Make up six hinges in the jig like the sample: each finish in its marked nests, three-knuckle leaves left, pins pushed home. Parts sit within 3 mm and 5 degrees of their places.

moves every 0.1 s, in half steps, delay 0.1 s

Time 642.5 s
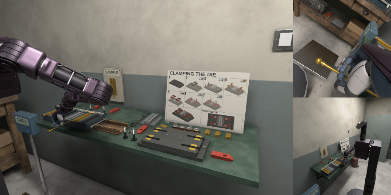C517 R372609474491598482412500548000t515532591i516544592m505537558r492535552l482533547e446553430

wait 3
R503500503499502501500
R506500505
R509502508497502503500
R509504508
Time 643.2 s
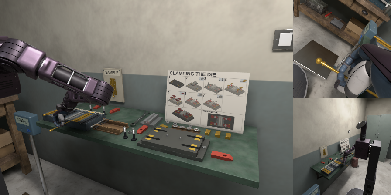C517 R373609474490598481413500548000t515532591i516544592m505537558r492535552l482533547e447553430

R507504507496500502500
R505504507
R500504508
R499506510
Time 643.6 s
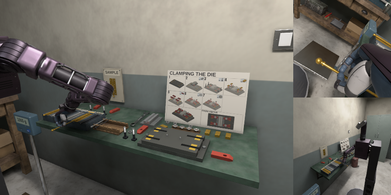C517 R375610476488597479413500548000t515532591i516544592m505537558r492535552l482533547e447553431

R498506509
R499506507
R500504506
R500502506
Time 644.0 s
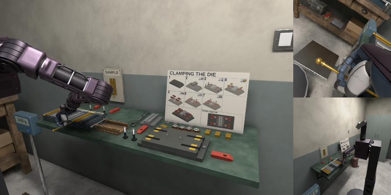C517 R375611477488597479413500548000t515532591i516544592m505537558r492535552l482533547e446553432

R500498506
R502498507
hold
hold
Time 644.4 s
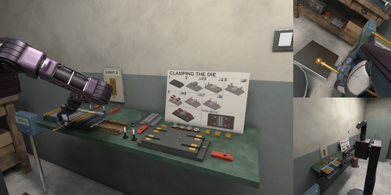C517 R375611479488597479413500548000t515532591i516544592m505537558r492535552l482533547e446553432

hold
R502500504
R503500508
R506500514
R508498518
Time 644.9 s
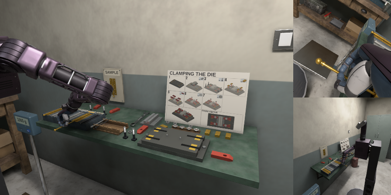C517 R376611480488597479413500549000t515532591i516544592m505537558r492535552l482533547e446553433

R511498524
R515498528
R515500530
R515500530
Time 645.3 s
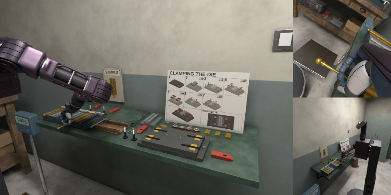C517 R379611484488597479413500548000t515532591i516544592m505537558r492535552l482533547e446552435

R514500529
R514498526
R511498521
R508500515
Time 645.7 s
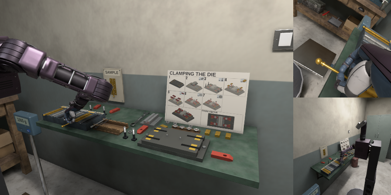C517 R382611490488597479413500548000t515532591i516544592m505537558r492535552l482533547e445552437

R503500508
hold
hold
hold
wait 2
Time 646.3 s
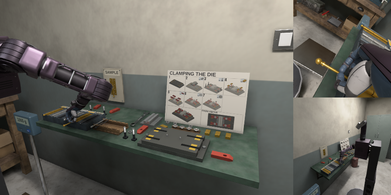C517 R383611491488597479413500548000t515532591i516544592m505537558r492535552l482533547e444552438

hold
R499500499
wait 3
Rt500501500i500498499
Rt501500500i500499500
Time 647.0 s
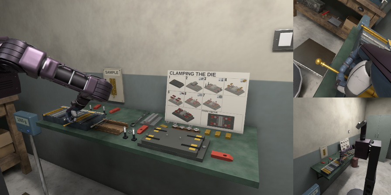C517 R383611491488597479413500548000t515532591i516544592m505537558r492535552l482533547e444552438

Rt500498500i500502500
hold
hold
Rt500501500i500502500m500500502r500500502l500500501
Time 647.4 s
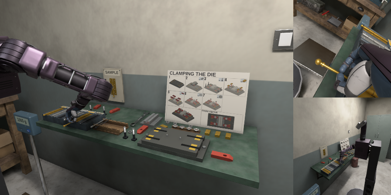C517 R383611491488597479413500548000t515530591i516546592m505537558r492535552l482533547e444552438

R496496499
R496490496m500500503r500499502l500500501
R494484492r499500502l500500501e508488497
R489482485m500500502l500500501e511486494
R482484472501500499500r500500501l500500501
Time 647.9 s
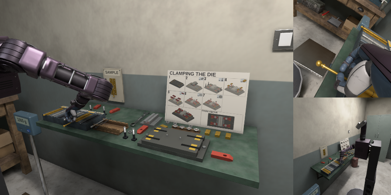C517 R382610490488597479413500548000t515531591i516547592m505536561r492534554l482533548e445551438

R474490457504502498500
R469500445504502498500
R468508441506500497500l501500501
R473516453
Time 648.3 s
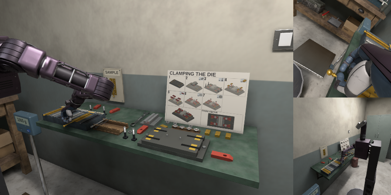C517 R378608483489598481413500549000t515531591i516548592m505536562r492534555l482533549e447550434

R483524474
R494524495
R502514510
R506504517
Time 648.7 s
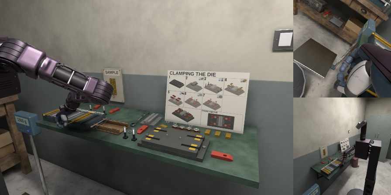C517 R375612477490598483413500549000t515531591i516548592m505536562r492534555l482533550e447553431

R509500519
R512500522
R515500530
R519500536
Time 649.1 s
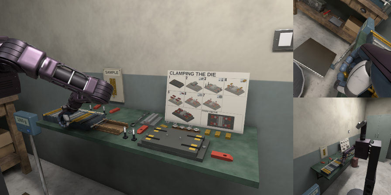C517 R377612481490598483413500549000t515531591i516548592m505536562r492534555l483533550e446552432

R520500540
R520500537
R515498530
R512500522501502499500
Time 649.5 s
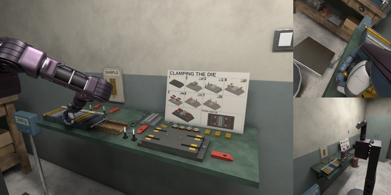C517 R381613488490598482413500549000t515531591i516548592m505536562r492534555l483533550e445552436

R508500515
R505500510
R502498507
R500500506
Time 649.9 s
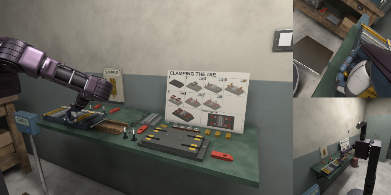C517 R383613491490598483413500549000t515531591i516548592m505536562r492534555l483533550e445552437

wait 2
Ri499500499
hold
Rt499494500i498505499
Rt499493500i499507499
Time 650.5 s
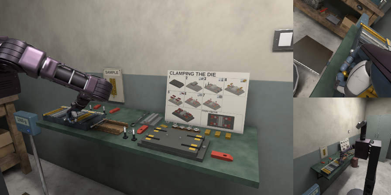C517 R383613492491598483413500549000t515531591i515548592m505536562r492534555l483533550e445552438

Rt500494499
Rt500498499i500502500
hold
R495496493t500501500
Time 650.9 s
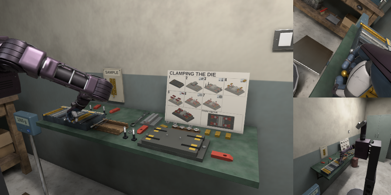C517 R384613492491598483413500550008t514524590i515555591m505536562r492534555l483533550e445552438

R492492488i500499500
R497484489
R504478496
R524476500
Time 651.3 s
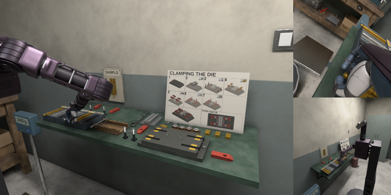C517 R383611490491598483413500549007t514525590i515554591m505536562r492534555l483533550e446551437

R542478498500498500500
R569484496
R589488495e527470468
R605494496e525470466
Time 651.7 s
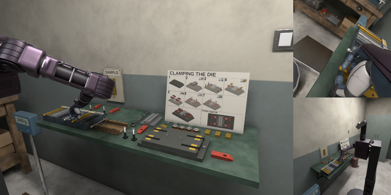C517 R391607490491598483413500549007t514525590i515554591m505536562r492534555l483533550e449547434

R609496497500498500500
R605498496
R593498496500498500500
R575500495
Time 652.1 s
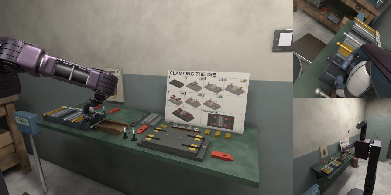C517 R411606490490598483412500548007t514525590i515554591m505536562r492534555l483533550e453543428

R558500496
R541500497
R530498500
R516498501
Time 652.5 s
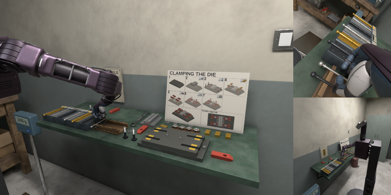C517 R424606489490598483412499548007t514525590i515554591m505536562r492534555l483533550e454542426

hold
R499500499
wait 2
R499506499
R497516497
